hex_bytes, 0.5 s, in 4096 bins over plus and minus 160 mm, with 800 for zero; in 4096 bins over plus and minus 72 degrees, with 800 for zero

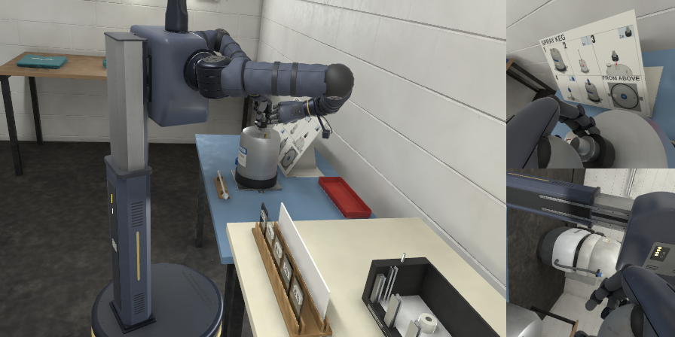R 126 458 1422, -46 50 73, -85 0 -53, 15, tips 15 25 124, 16 68 125, 6 43 75, -10 40 66, -21 39 59. L 91 511 1573, 1 100 -1, -49 0 -87, 34, tips 14 -22 124, 24 -70 125, 6 -71 125, -10 -43 56, -22 -41 51. Base. Camera 1502, 4 42 91, 99 -10 0

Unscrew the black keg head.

800800800800800800D668008008008008008008008008008008008008008008008027FE7FA7FF8053A5CD7800800800800800800800800800800800800800800800800800800
